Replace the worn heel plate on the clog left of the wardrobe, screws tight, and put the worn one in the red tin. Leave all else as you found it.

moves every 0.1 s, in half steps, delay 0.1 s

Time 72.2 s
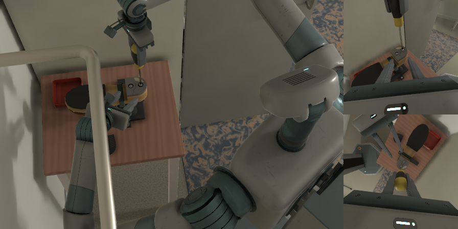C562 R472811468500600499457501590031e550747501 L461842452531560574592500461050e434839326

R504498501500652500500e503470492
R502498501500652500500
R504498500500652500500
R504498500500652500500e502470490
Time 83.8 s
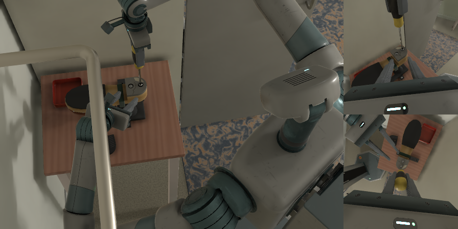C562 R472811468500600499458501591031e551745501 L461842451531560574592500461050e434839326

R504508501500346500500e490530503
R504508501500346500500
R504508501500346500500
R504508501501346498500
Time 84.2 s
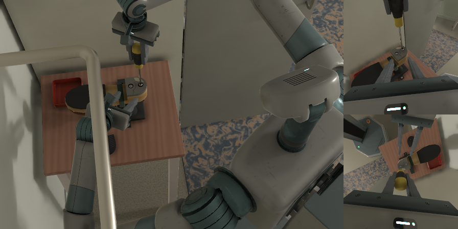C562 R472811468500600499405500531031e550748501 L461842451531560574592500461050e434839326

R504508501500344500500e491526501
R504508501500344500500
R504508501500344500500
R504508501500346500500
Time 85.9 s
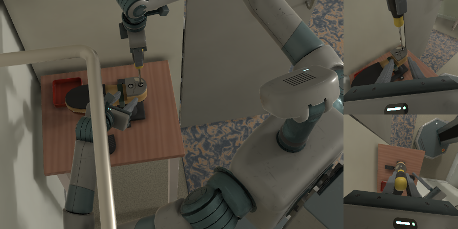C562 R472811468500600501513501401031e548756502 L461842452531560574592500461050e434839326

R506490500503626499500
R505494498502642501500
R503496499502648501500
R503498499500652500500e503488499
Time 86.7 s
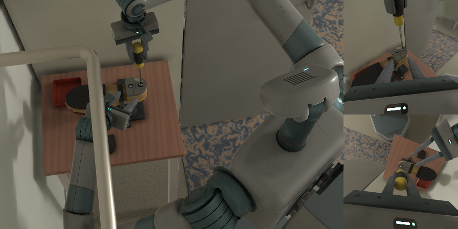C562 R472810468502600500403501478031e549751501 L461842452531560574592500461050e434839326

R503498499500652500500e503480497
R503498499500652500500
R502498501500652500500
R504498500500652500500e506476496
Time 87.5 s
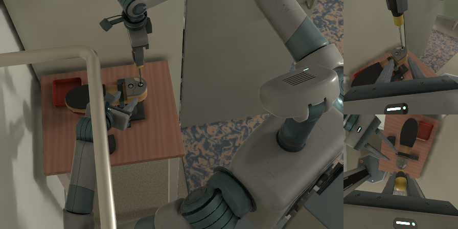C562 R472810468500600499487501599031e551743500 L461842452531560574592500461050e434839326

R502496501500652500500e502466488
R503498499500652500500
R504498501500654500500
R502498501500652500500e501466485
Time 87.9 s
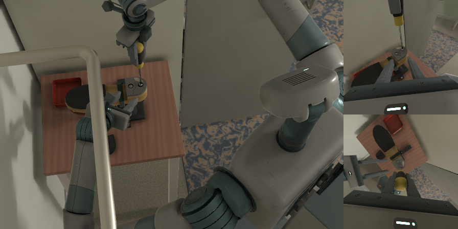C562 R472810468499600500564501577031e551738499 L461842452531560574592500461050e434839326

R504496501500652500500
R503498499500644500500
R504504500500606500500
R503512499501554503500
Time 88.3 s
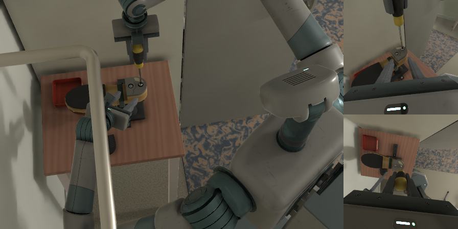C562 R472810468499600500600501506031e552732496 L461842452531560574592500461050e434839326

R504510500499480502500e496514505
R504510501500418500500e497526509
R504508501500374500500e494538515
R502506501500356500500e494546517
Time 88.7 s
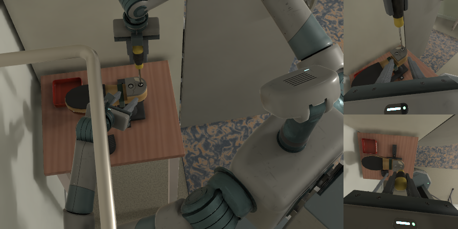C562 R472811468499600500599501515031e552732496 L461842451531560574592500461050e434839326

R504506501500348500500
R504506500500346500500e493544514
R504506500500346500500
R504506500500346500500
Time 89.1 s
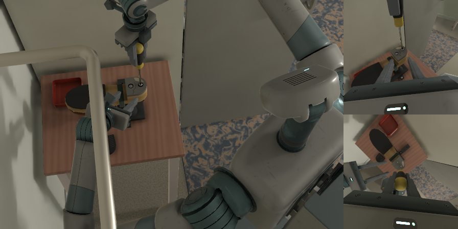C562 R472811468499600500557501582031e552738499 L461842452531560574592500461050e434839326

R504506501500346500500e492542510
R504506501500346500500
R504506501498346499500e492534505
R504506501500346500500
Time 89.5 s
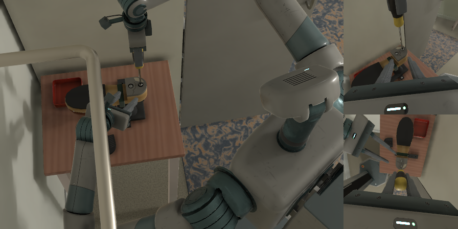C562 R472811468500600499478501598031e551743500 L461842452531560574592500461050e434839326

R504506500500344500500
R504506500500344500500e492530504
R504506500500344500500
R506506502500346500500
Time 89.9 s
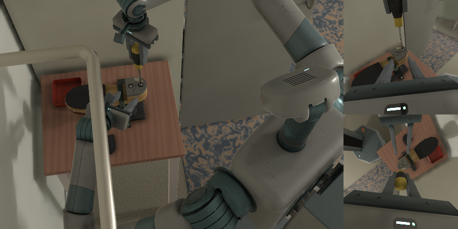C562 R472811468500600500413500550031e550747501 L461842452531560574592500461050e434839326

R506506502500346500500e492530504
R506506502500346500500
R504506501500346500500e493524502
R504506501501346498500
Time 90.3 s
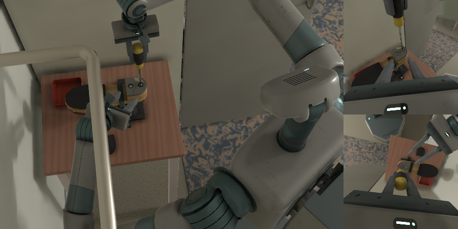C562 R472811468500600500405500469031e549751502 L461842452531560574592500461050e434839326

R504506501501346498500
R504506501501344498500e494522500
R504506501500344500500
R504506501500352500500
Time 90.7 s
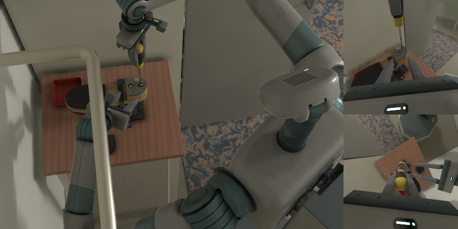C562 R472811468500600501458501409031e548754502 L461842451531560574592500461050e434839326

R504506501500392500500
hold
R504506501500472500500
hold
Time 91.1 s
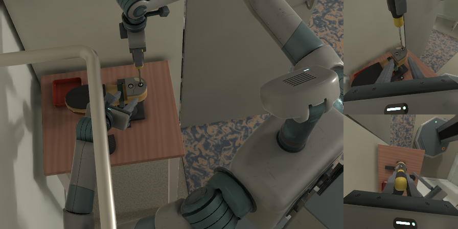C562 R472811468500600501512501401031e548756502 L461842452531560574592500461050e434839326

hold
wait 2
R504496501
R500486500501502498500
R474484497501516498500e473488479
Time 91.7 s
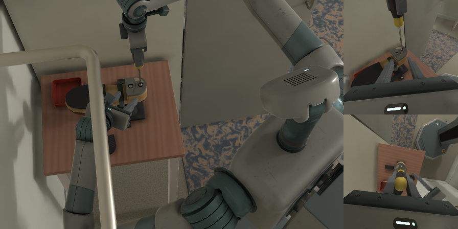C562 R472811468500600501515501401031e548756502 L461842452531560574592500461050e434839326

R446486491500536500500e452484463
R446492491500572500500e454486464
R466498494502608501500e472490477
R488498498502634501500e490486488
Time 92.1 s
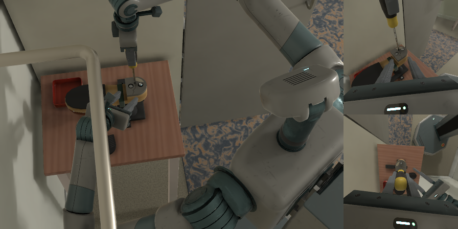C562 R465809467501600501499501400031e543754498 L461842452531560574592500461050e434839326

R502498501502646501500
R504498500499650502500
R503498499500650500500e500486496
R503498499500650500500
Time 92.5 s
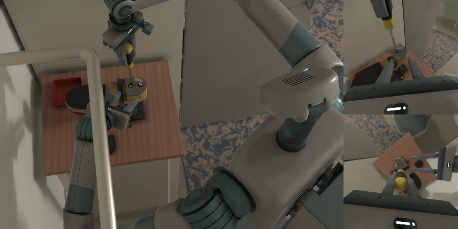C562 R464809467501600501431501428031e542752497 L461842452531560574592500461050e434839326

R503498499500650500500
R503498499500652500500e503486499
R504498500500652500500
R504498500500652500500
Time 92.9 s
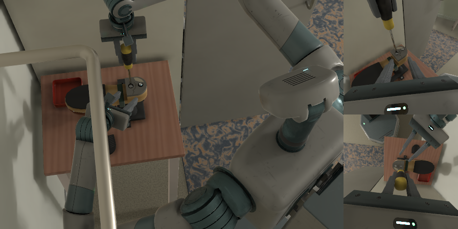C562 R463810467501600500400501501031e543749496 L461842452531560574592500461050e434839326

R503498499500652500500e500478494
R503500499500652500500
R503498499500652500500
R503498499500652500500e502478494
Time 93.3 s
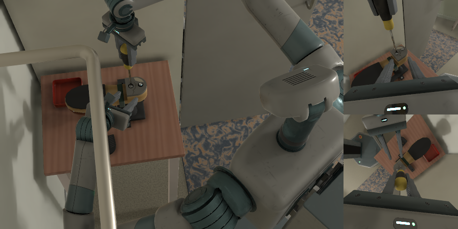C562 R463810467500600499433501575031e543746496 L461842452531560574592500461050e434839326

R504498501500650500500
R504498501500650500500e503474492
R504500500500650500500
R503498499500652500500e502470488
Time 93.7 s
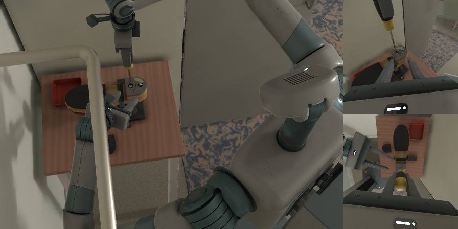C562 R463810467500600499509501600031e544742495 L461842452531560574592500461050e434839326

R503498499500652500500
R503498499500652500500
R502498501499652502500e499468485
R504498501499652502500
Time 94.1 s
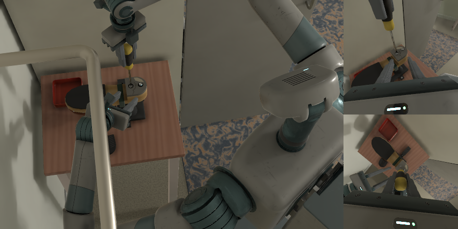C562 R463810467499600500580500560031e545737494 L461842452531560574592500461050e434839326

R504498501499652502500
R504498500500652500500e497466480
R504498500500644500500
R504498501500606500500
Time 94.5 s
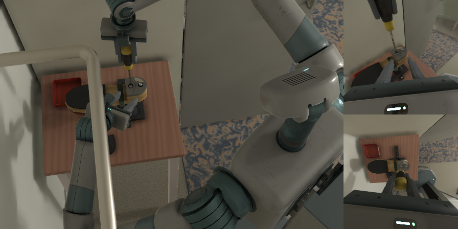C562 R463810467499600501598501482031e545732491 L461842452531560574592500461050e434839326

hold
hold
R503496499500508500500
R503496499
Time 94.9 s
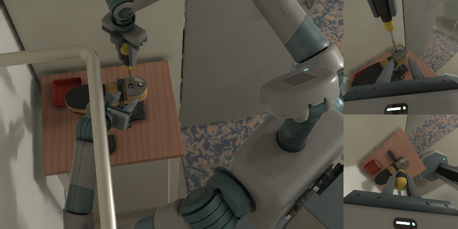C562 R463811467500600501580501440031e545728489 L461842452531560574592500461050e434839326

hold
hold
R503500499
R503502499499504502500
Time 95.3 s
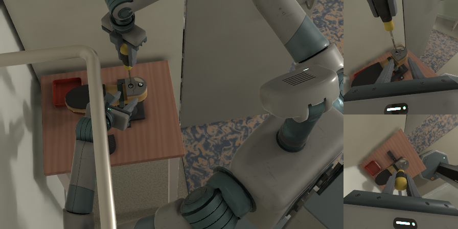C562 R463810467500600501580501439031e545728489 L461842452531560574592500461050e434839326

R503504499499526502500
R504504500499546502500e496492492
R504508500500544500500
R504512500500522500500
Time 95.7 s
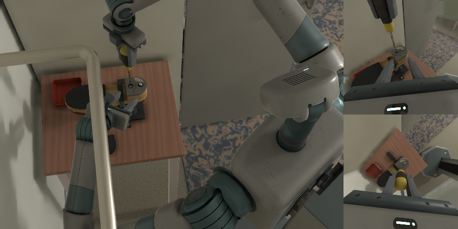C562 R463811467499600501570501429031e545728489 L461842452531560574592500461050e434839326

R503510499500468500500
R503508499500418500500
R504508501500378500500e498542523
R504508501498360499500e498544523
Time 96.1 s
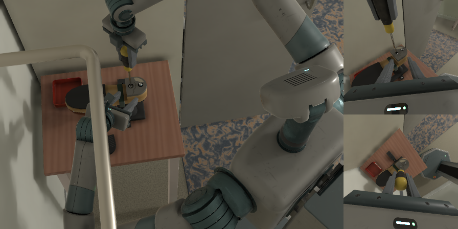C562 R463812466499600502581501442031e544728489 L461841451531560574592500461050e434839326

R504508501498354499500e498546523
R504508500500352500500e497546520
R504508500500352500500e494544517
R504506500500352500500e496542516
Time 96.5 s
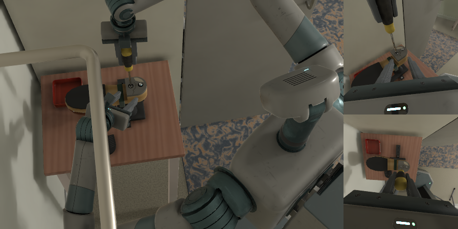C562 R463812466499600501599501516031e545734492 L461842452531560574592500461050e434839326

R504506501498352499500
R504506501498352499500
R504506501498352499500e492538510
R504506500500352500500
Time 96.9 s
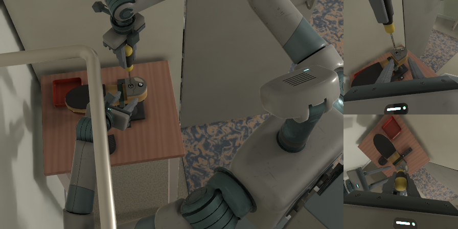C562 R463812467499600500558501582031e544740494 L461842452531560574592500461050e434839326

R504506500500352500500
R504506500500352500500e492534505
R504506500500352500500
R504506500500352500500
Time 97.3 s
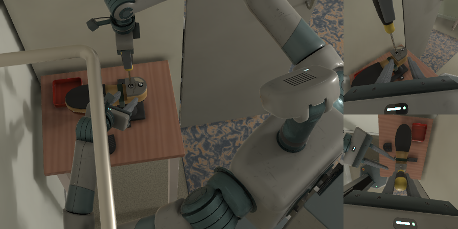C562 R463812466500600499482501598031e544744496 L461842451531560574592500461050e434839326

R504506500500352500500e492530504
R504506501500352500500
R504506501500352500500e491522501
R504506501500352500500
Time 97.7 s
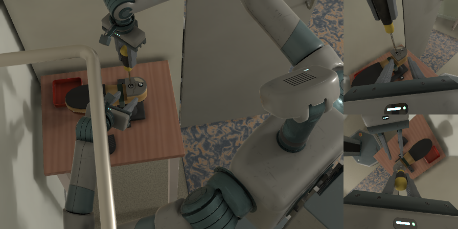C562 R463812466500600500417501556031e543748496 L461842452531560574592500461050e434839326

R504506501500352500500
R504506500500352500500e495526502
R504506500500352500500
R504506501500352500500
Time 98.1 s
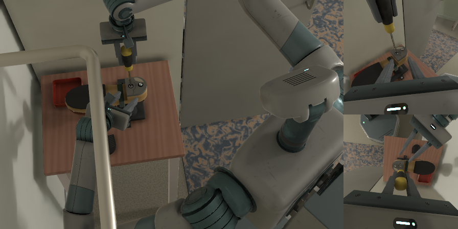C562 R463812466501600500402501480031e542751497 L461842452531560574592500461050e434839326

R504506501500352500500e499522504
R504506501500352500500
R504506501500352500500
R504506501502358501500e497516501
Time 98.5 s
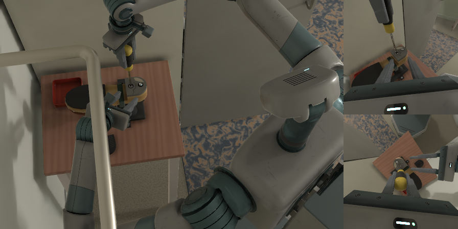C562 R463812467501600501446501416031e542753497 L461842452531560574592500461050e434839326

R504498500500396500500
R504490500500446500500
R504490501500520500500
R504490500500582500500
